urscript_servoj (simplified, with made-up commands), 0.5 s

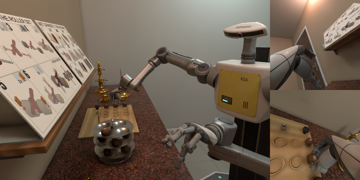R joints 55 106 -94 97 54 -40 94, 478 -784 38, 0 0 -100, 51 -86 0, 28, tips 14 25 134, 25 71 136, 7 68 135, -11 43 70. L joints 41 47 -48 115 -33 -71 94, 722 213 237, 89 2 -46, -44 -23 -87, 104, tips 9 10 133, 25 -111 135, 7 -113 136, -11 -44 71. Torso joints 579. Base. Camera 1027 575 558, -46 -85 -27, -87 49 -5
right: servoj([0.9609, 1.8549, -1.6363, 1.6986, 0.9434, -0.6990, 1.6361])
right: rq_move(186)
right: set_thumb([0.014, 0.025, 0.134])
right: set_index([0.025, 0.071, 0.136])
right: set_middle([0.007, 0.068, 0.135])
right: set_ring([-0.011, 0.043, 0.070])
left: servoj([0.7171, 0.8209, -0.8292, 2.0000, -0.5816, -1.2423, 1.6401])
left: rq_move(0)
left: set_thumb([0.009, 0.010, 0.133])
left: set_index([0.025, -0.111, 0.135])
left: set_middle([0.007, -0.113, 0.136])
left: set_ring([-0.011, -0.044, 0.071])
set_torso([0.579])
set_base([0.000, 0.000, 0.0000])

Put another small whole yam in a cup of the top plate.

right: servoj([0.9716, 1.8663, -1.6264, 1.7064, 0.9624, -0.7134, 1.6136])
right: rq_move(223)
right: set_thumb([0.014, 0.034, 0.132])
right: set_index([0.025, 0.065, 0.134])
right: set_middle([0.007, 0.065, 0.134])
right: set_ring([-0.011, 0.043, 0.066])
left: set_index([0.026, -0.113, 0.135])
left: set_middle([0.006, -0.113, 0.136])
set_base([0.000, 0.000, 0.0002])
